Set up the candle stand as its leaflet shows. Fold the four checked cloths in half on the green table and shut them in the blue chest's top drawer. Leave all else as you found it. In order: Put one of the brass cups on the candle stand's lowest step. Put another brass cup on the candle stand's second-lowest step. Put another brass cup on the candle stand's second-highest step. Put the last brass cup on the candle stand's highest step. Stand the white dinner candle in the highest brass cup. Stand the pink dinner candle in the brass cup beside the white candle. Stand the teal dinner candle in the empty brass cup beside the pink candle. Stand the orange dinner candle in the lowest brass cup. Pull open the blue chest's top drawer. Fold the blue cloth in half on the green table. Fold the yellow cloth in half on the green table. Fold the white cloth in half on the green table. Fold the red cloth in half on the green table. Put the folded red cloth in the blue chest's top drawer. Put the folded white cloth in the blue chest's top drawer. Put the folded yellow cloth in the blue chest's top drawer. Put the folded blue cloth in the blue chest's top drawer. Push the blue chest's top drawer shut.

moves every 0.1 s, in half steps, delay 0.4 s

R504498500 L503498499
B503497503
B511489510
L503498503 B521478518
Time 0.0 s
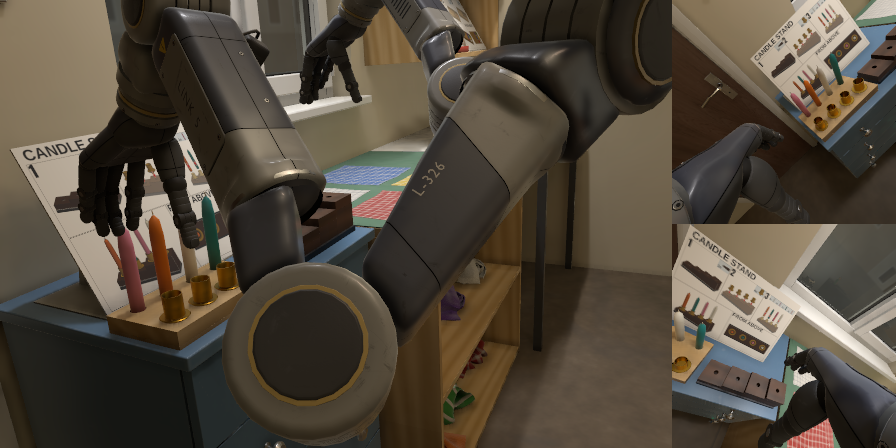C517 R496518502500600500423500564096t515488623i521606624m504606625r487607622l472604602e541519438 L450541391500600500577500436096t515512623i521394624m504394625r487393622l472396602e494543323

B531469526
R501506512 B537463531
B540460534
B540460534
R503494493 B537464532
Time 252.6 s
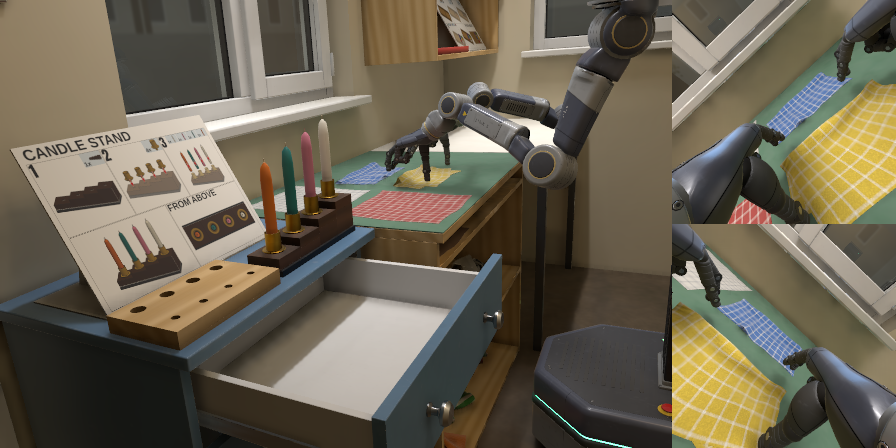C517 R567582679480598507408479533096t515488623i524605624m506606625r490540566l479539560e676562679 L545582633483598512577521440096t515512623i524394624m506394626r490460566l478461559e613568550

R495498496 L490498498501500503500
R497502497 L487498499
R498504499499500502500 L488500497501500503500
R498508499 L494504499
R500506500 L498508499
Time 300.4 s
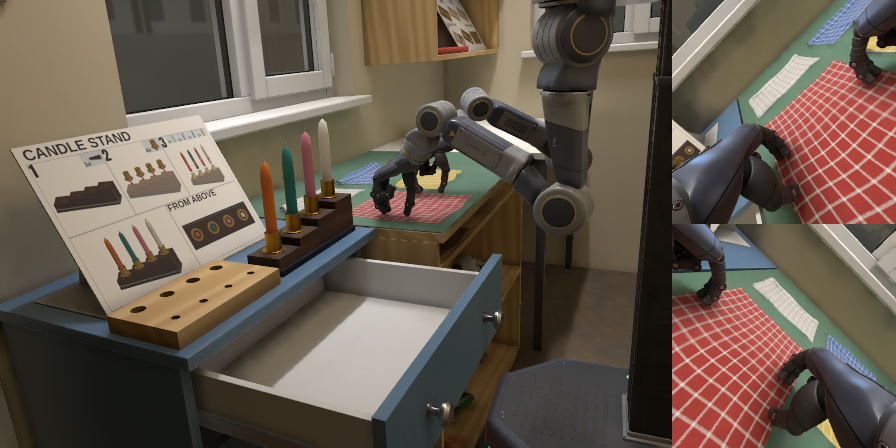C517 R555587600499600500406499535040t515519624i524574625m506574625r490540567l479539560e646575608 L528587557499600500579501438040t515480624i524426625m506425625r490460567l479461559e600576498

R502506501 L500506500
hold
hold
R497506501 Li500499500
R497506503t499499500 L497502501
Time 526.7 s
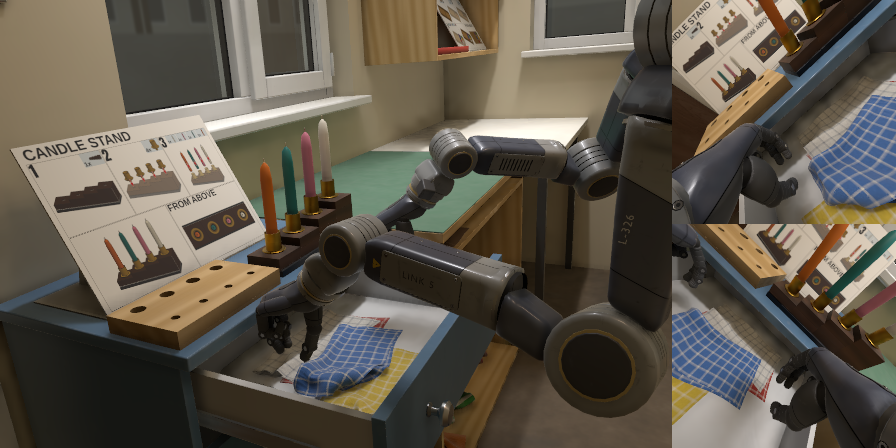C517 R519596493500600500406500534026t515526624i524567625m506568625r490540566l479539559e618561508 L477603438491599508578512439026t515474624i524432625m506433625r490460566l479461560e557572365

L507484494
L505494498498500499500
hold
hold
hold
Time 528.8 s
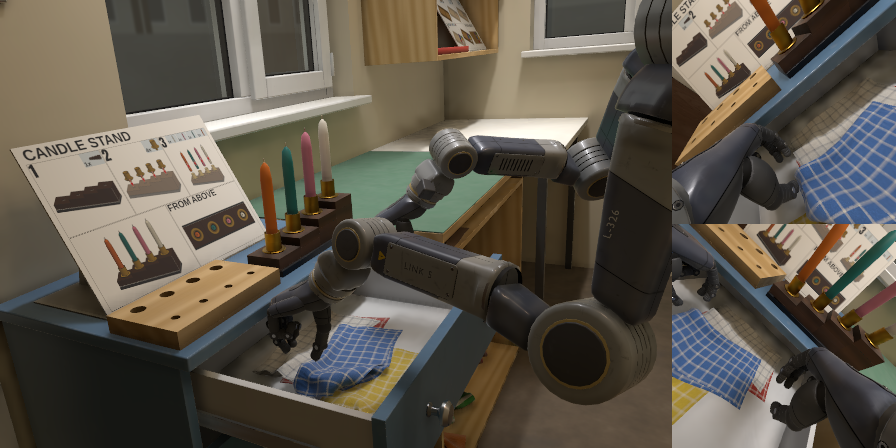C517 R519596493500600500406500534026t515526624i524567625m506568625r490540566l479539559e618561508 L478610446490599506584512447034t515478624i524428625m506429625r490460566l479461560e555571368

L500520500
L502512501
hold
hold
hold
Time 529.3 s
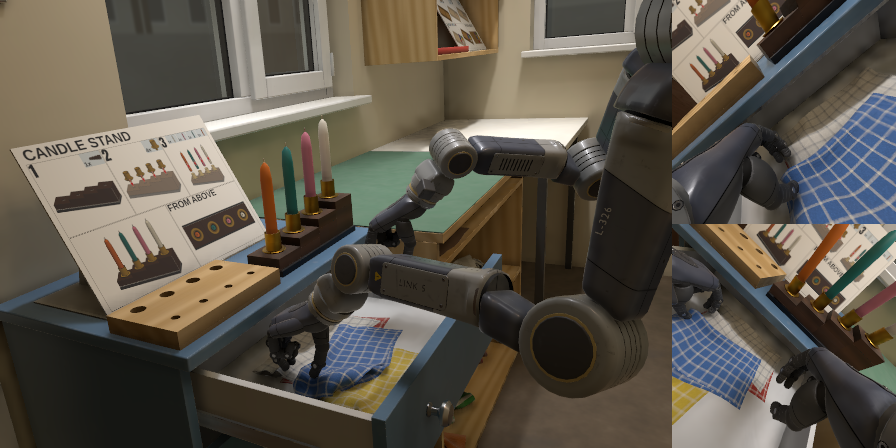C517 R519596493500600500406500534026t515526624i524567625m506568625r490540566l479539559e618561508 L477619449490599507584512447034t515478624i524428625m506429625r490460566l479461560e554571370

hold
L503500497498500499500t500495500i500504500m500503500
L506500496495500496500t500494500i500505500m500504500
L508500497496500494500i500505500m500504500
L506500496496500494500t500495500i500505500m500504500
L506502496496500494500t500496500i500505500m500504500
L506502496496500494500t500496500i500505500m500504500
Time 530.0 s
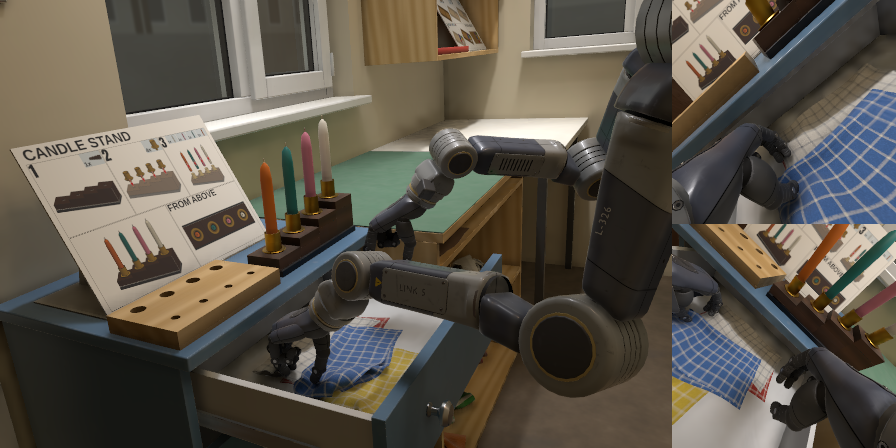C517 R519596493500600500406500534026t515526624i524567625m506568625r490540566l479539559e618561508 L477621449490599506584512447032t515477624i524429625m506430625r490460566l479461560e554571370

L506500496498500495500t500496500i500505500m500504500
L506500496498500495500t500496500i500505500m500504500
Lt500496500i500505500m500504500
L503498497t500496500i500505500m500504500
Lt500496500i500505500m500504500
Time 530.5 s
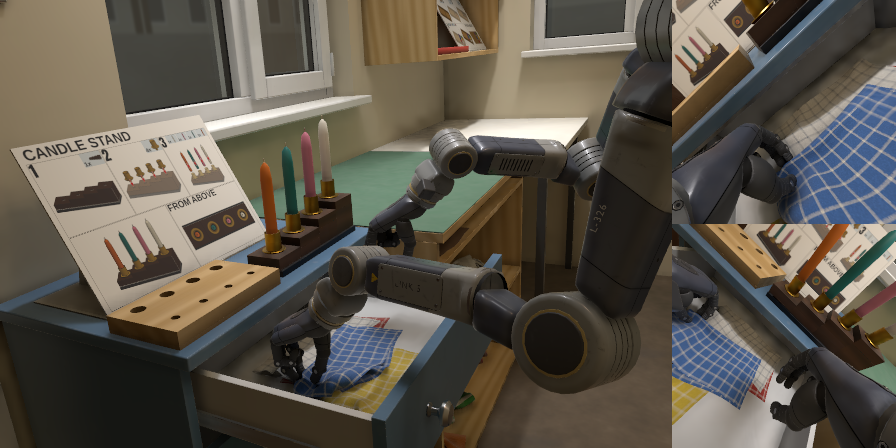C517 R519596493500600500406500534026t515526624i524567625m506568625r490540566l479539559e618561508 L479622448495600503585505447018t515469624i524437625m506436625r490460566l479461560e552570371

Lt500495500i500506500m500505500
Lt500495500i500506499m500505500
Lt500495500i500507499m500505500
Lt500493500m500505500
Lm500506499
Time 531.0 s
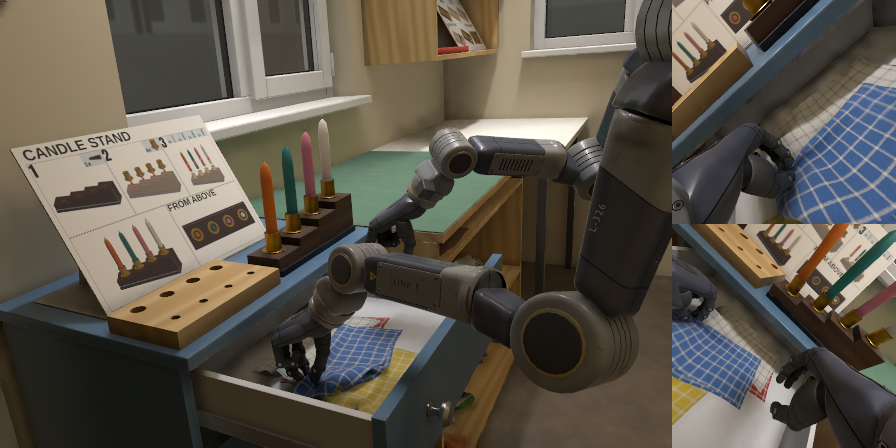C517 R519596493500600500406500534026t515526624i524567625m506568625r490540566l479539559e618561508 L480622447498600501585502447004t515463624i524446626m506443625r490460566l479461560e552570371

Lt500497498m500506499
Lt501482494i497508497m500508496r500500499l500500499
Lt503469488i495513495m499513493r500500497l500500497
Lt504460482i493516492m498516490l501500497
Li492514493r500500497
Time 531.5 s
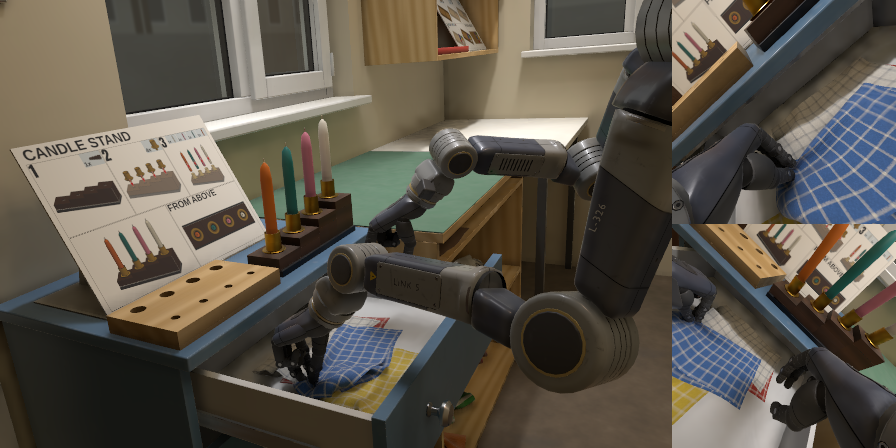C517 R519596493500600500406500534026t515526624i524567625m506568625r490540566l479539559e618561508 L480622447498600501585502447000t515461626i525450626m506448626r490460566l479461560e552570371

Lr500500497l501499497
Lr500500497
Lt504464483r500500497l500500498
Lr500500497l500500498
L502494501500502500500l500500498
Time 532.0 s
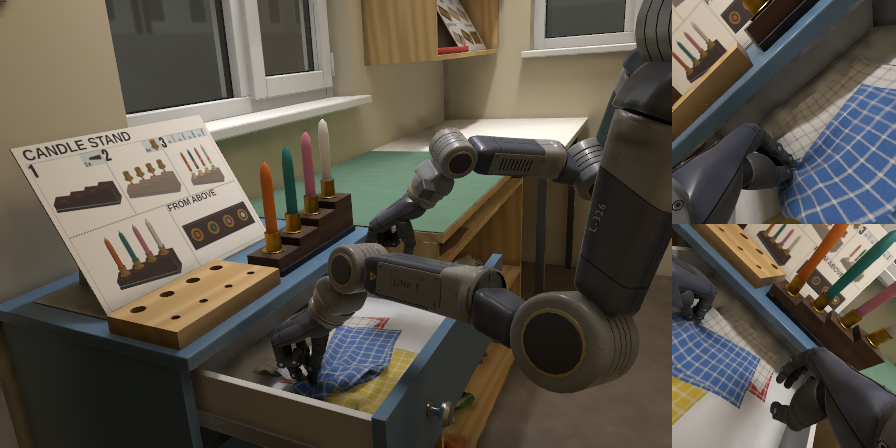C517 R519596493500600500406500534026t515526624i524567625m506568625r490540566l479539559e618561508 L480622447498600501585502447000t515458626i526452625m505451626r490460563l479461557e552570371

L503488499r500499498l500499498
L503482499500504500500
L507476499500504500500l500499499e492496492
L509472500500504500500r499499499l500499499
L512470499
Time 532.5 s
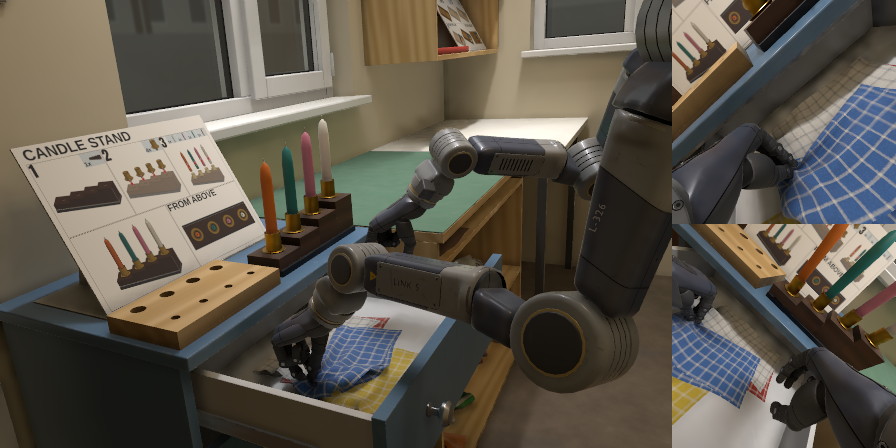C517 R519596493500600500406500534026t515526624i524567625m506568625r490540566l479539559e618561508 L480622447498600501585502447000t515458626i527451625m506450626r490460559l479460553e552570371

L515470500499500497500r499499499
L515472500r500498499
L515472500
L517472501
L518472499498500499500
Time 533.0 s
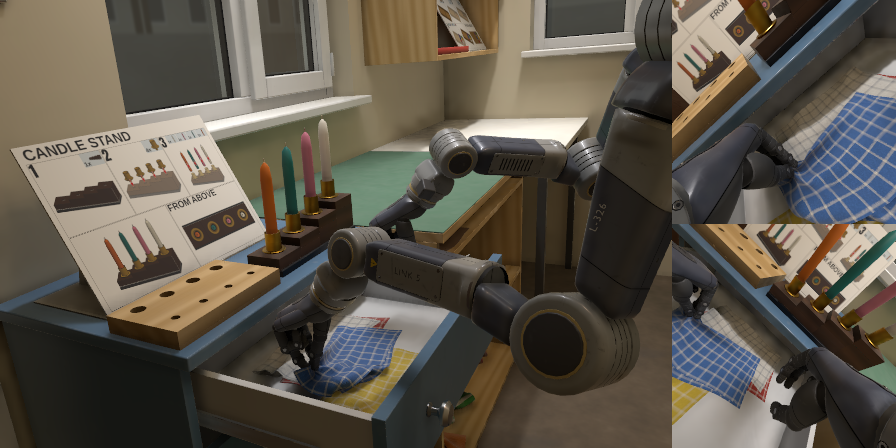C517 R519596493500600500406500534026t515526624i524567625m506568625r490540566l479539559e618561508 L482615447499600501583502444000t515458626i527451625m506450626r490459557l478459551e552570369

L518472499
L518474499
L519474497
L519474497
L519474497
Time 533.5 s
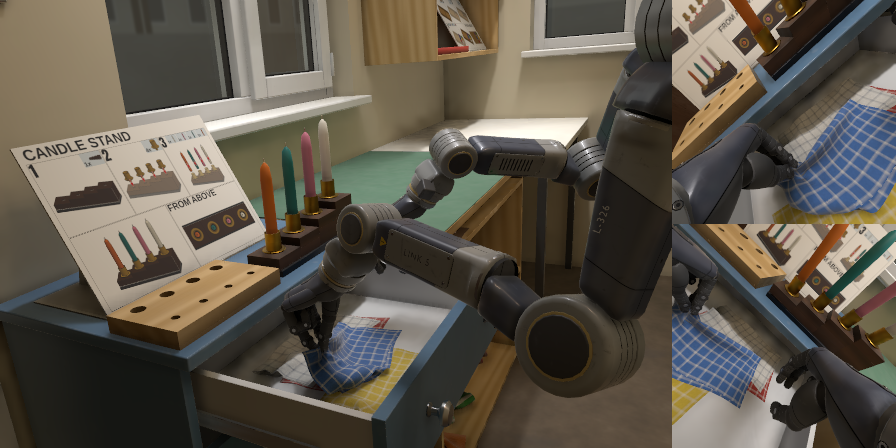C517 R519596493500600500406500534026t515526624i524567625m506568625r490540566l479539559e618561508 L485608447500600501583501444000t515458626i527451625m506450626r490457556l478459551e553570369

L518478499
L514482497
L510488498
L505492498
hold
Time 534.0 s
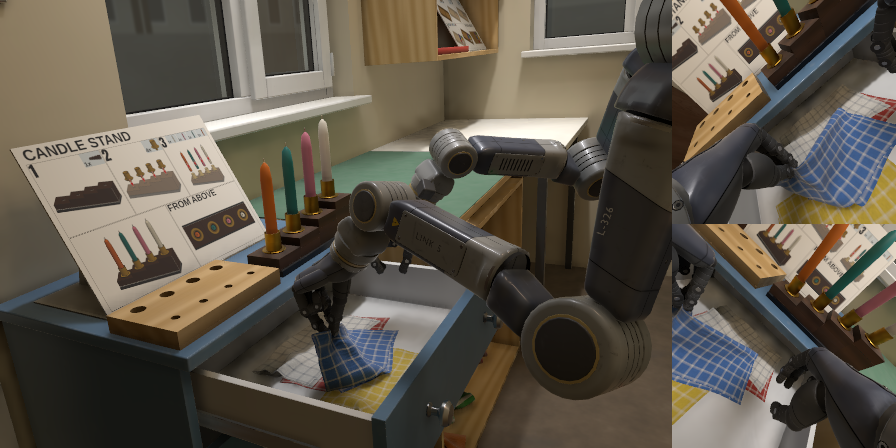C517 R519596493500600500406500534026t515526624i524567625m506568625r490540566l479539559e618561508 L490601447500600500583500444000t515458626i527451625m506450626r490457556l478459551e554571369

hold
hold
hold
hold
hold
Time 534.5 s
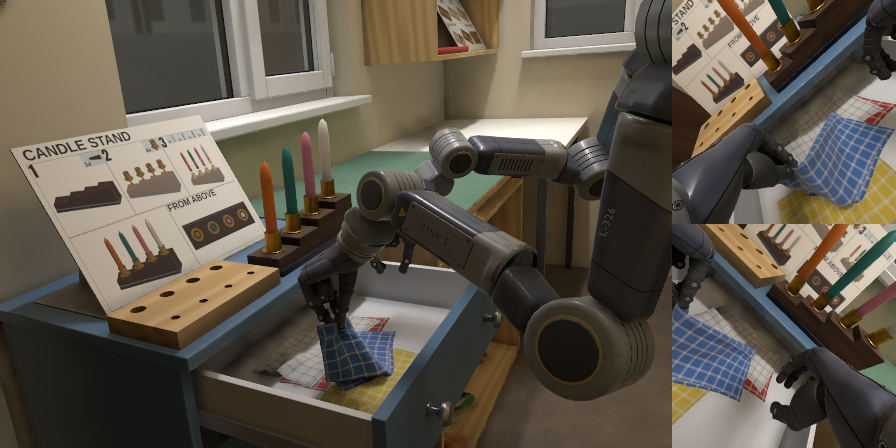C517 R519596493500600500406500534026t515526624i524567625m506568625r490540566l479539559e618561508 L493598447500600500583500444000t515458626i527451625m506450626r490457556l478459551e555571369

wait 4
R497502497t500493500i500507500m500507500 L500500500500502500500
R492506492501500503500
R486510487501500507500 L501498498500502500500
R478516481502498510500 L503498499500504500500
R471520476504498511500 L503498499500504500500
R467524475506498511500 L501498498500504500500
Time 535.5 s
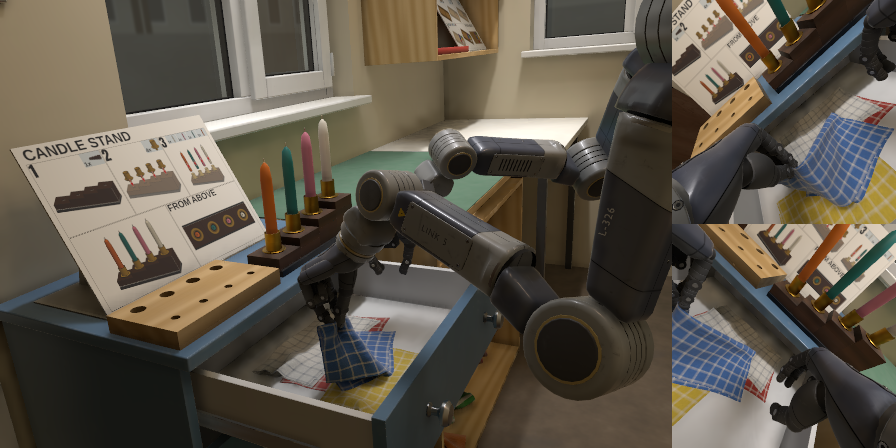C517 R518597493500600500406500534034t515523624i524571625m506572625r490540566l479539559e617561508 L493598447500600500583500444000t515458626i527451625m506450626r490457556l478459551e554571369

R467526475505498513500 L501498498502506501500
R467526475505500513500 L500500500502506501500
R467526477503500512500 L502500501500504500500
R465526480502498510500 L503498499500504500500
R463526486503500508500 L503498499500506500500
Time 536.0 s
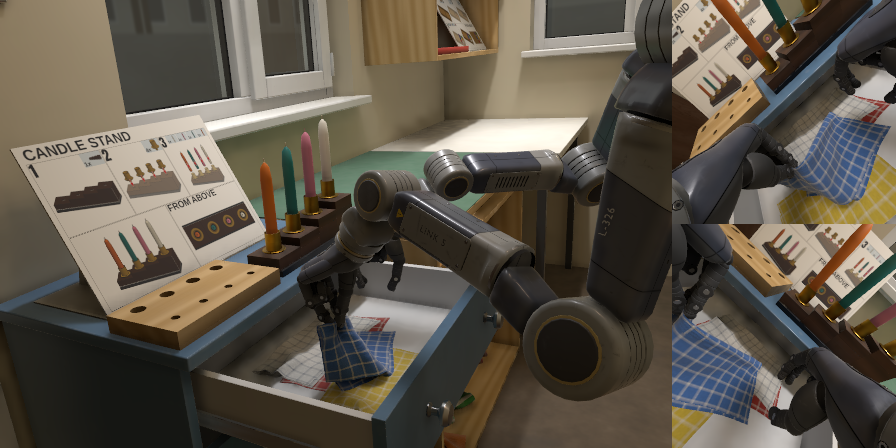C517 R510602488491599504406490533040t515520624i524574625m506575625r490540566l479539559e614563504 L493598447500600500580500441000t515458626i527451625m506450626r490457556l478459551e554571369

R462526488503500508500e465492496 L501498498500506500500
R464530488501500507500 L500498500500506500500
R467532490502500505500 L502498501500506500500
R476532494 L503500499500504500500
R486530498 L503500499500504500500
